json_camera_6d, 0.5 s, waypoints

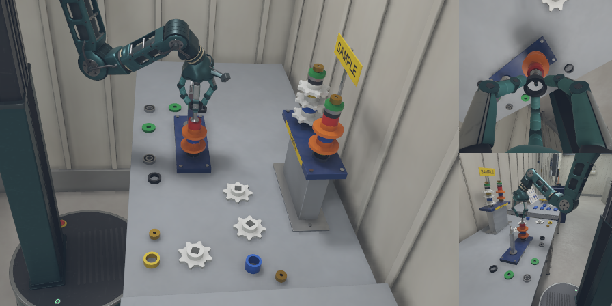R -101 -151 1426, -9 78 62, -85 26 -46, 36, tips 0 -27 152, 23 13 152, -23 13 152. Base. Camera 995, 9 -78 -62
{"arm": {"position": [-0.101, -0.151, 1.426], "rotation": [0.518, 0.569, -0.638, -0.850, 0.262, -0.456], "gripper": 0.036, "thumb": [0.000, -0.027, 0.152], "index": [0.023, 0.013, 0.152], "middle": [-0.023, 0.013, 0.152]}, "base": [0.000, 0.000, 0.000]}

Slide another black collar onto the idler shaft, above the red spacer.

{"arm": {"position": [-0.106, -0.117, 1.453], "rotation": [0.518, 0.571, -0.637, -0.851, 0.265, -0.454], "gripper": 0.021, "thumb": [0.000, -0.021, 0.150], "index": [0.015, 0.009, 0.149], "middle": [-0.015, 0.009, 0.149]}, "base": [0.000, 0.000, 0.000]}
